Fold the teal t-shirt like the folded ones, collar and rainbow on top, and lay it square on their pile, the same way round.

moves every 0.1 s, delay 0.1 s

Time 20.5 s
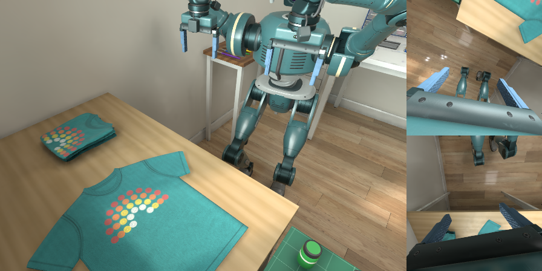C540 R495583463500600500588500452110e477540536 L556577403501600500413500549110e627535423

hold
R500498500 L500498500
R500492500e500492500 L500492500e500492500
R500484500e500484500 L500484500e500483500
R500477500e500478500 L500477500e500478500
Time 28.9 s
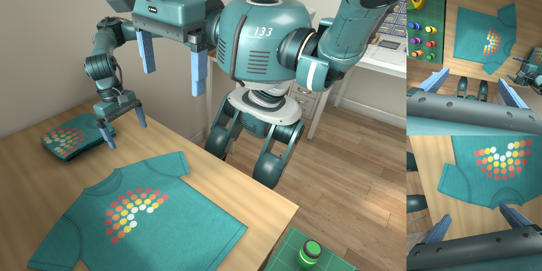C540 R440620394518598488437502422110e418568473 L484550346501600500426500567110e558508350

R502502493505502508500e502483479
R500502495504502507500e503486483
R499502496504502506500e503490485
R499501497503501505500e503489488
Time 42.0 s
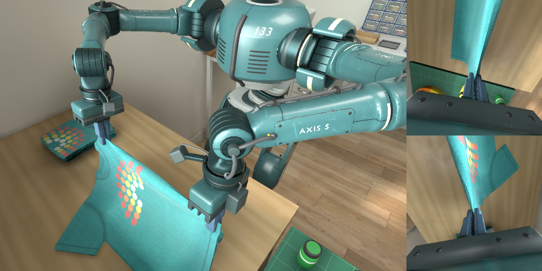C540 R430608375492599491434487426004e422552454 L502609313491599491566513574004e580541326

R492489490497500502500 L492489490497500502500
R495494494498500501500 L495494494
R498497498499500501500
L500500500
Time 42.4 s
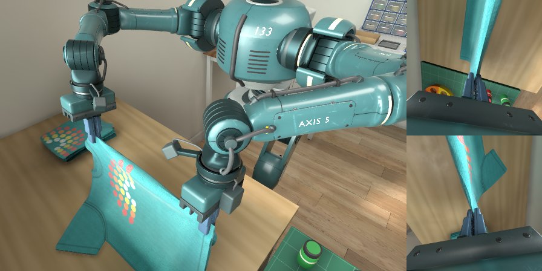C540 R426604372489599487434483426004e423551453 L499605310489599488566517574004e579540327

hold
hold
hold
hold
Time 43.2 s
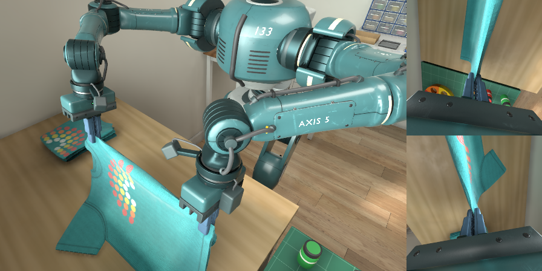C540 R426604371488598487435482426004e423551453 L498605309489599487566517574004e579540327

hold
hold
hold
hold
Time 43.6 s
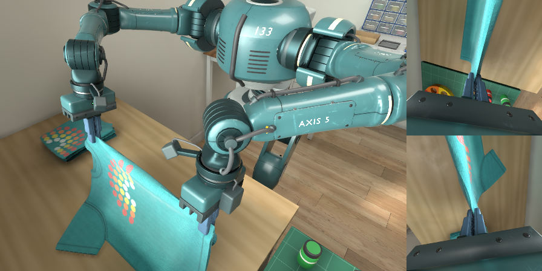C540 R426604371488598487435482426004e423551453 L498605309489599487566517574004e579540327

hold
hold
R503504503499500501500 L503504503498500501500
R505509507498500502500 L505508506497500502500
R507512509497500502500 L507511508497500503500
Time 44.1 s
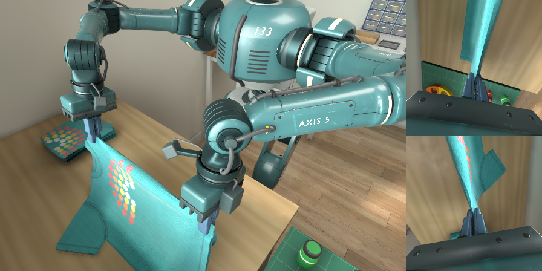C540 R427604372488598487435482426004e423551453 L499606310488598487566518573004e579540327

R508512509497500502500 L508511509497500503500
R509512510497500502500 L509513509497500503500
R510513511497500502500 L509513510497500503500
R510514512497500502500 L509514511497500502500
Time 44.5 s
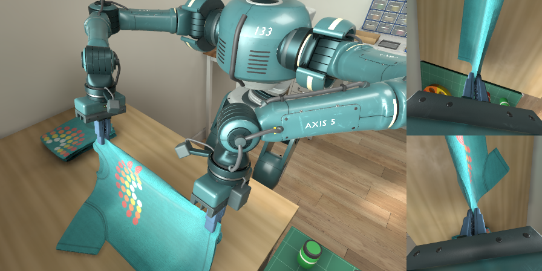C540 R430609375484597483435477427004e421553458 L502610313484597482565524572004e585542326

R510515512497500503500 L510515511496500503500e511502501
R510516512496500503500 L510517511496500503500
R511516512496500503500 L511516511496500503500
R511517513496500503500 L511517512496500503500
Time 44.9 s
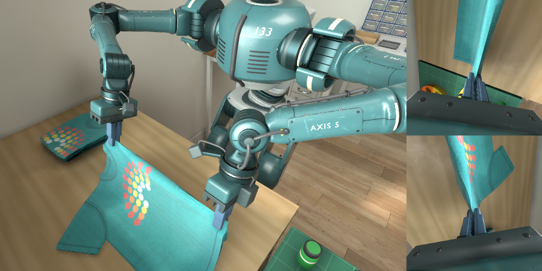C540 R434615380480596478436471429004e420555462 L506617318480595478564530571004e590543326

R511517513496500503500 L511518512496500504500
R511518513496500503500e498505509 L511518513496500504500
R511518513496500504500 L511518512496500503500
R512517513496500504500 L511518513496500503500
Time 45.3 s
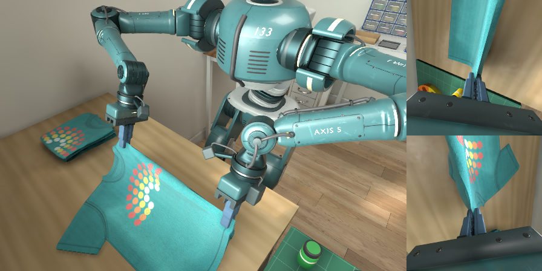C540 R439623385476593473438464431004e419558466 L511624323475593473562537569004e594547326

R512517514496500503500 L511518513496500503500
R512518514497499503500 L512518513496500503500e509518500
R511517514497500502500 L512517513496500503500
R512517513497500502500 L512517513497500503500
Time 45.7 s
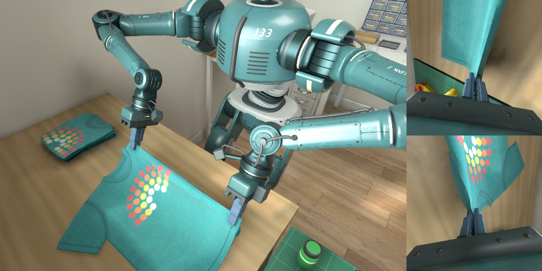C540 R443630391471590468440457433004e418562469 L515631329471590468560543567004e598553326

R511517514497500503500 L512517513497500503500
R511516514497500503500 L511516513497500503500
R512515513497500502500 L511515513
R512513513e501508500 L511513513498500501500e507516502
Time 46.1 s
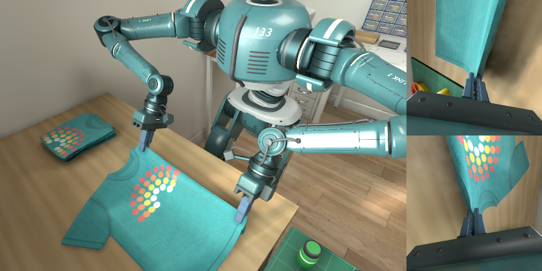C540 R448637396468587464442451435004e419567470 L520638334467587464558549565004e601559326

R511512513e501509501 L512513513e508515502
R511511513 L512511512e506513503
R511510513 L511510512e505509502
R510508513 L510509512
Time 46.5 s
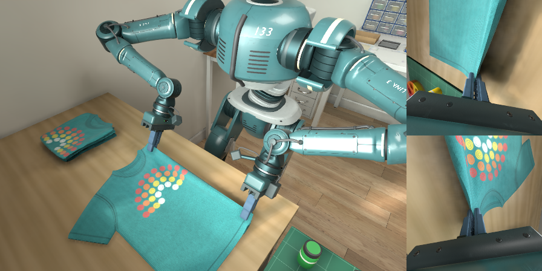C540 R453642402467587463442450435004e419572471 L525643339467586463558550564004e604565327

R510508512 L510508512
R510507511 L510507511e506509503
R509505510 L509506510e507511504
R505503506
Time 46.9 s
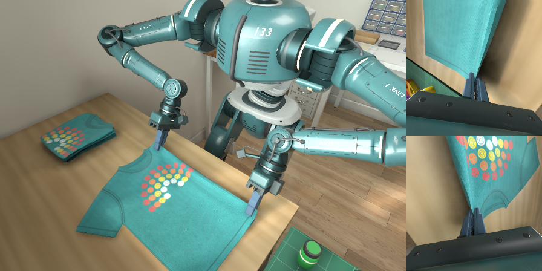C540 R457646406467587463442450435004e419575471 L529647344467587463558550564004e606568328

L502501502
L500500500
R500500500
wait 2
R500500500500500500512 L500500500500500500512
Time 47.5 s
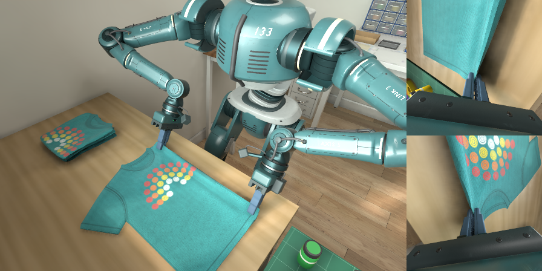C540 R459646408467587463442450435004e420576471 L531648346467587463558550564004e607570329

R500499500500500500524 L500499500500500500524
R500498500501500499500 L500498500501500500500
R500497501501500499518 L501497501502500499515
R501498501502500498500 L501497501502500498500
